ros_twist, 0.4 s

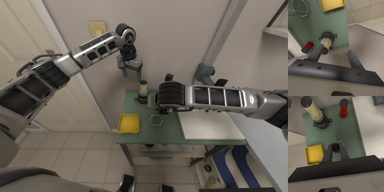R 411 4 156, 52 10 -85, 19 -98 0, 22. L 537 167 205, 12 0 -99, 26 97 3, 77. Base. Head 11 45. Camera 119 16 507, 69 14 -71, 20 -98 0

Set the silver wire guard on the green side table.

right_twist: {linear: {x: 0.001, y: 0.000, z: -0.007}, angular: {x: 0.00, y: 0.00, z: 0.00}}
right_gripper: {position: 0.000}
left_twist: {linear: {x: 0.078, y: -0.115, z: -0.069}, angular: {x: 0.00, y: 0.26, z: 0.01}}
left_gripper: {position: 0.077}
cmd_vel: {linear: {x: 0.000, y: 0.000}, angular: {z: 0.000}}
head: {pan: 0.00, tilt: 0.00}
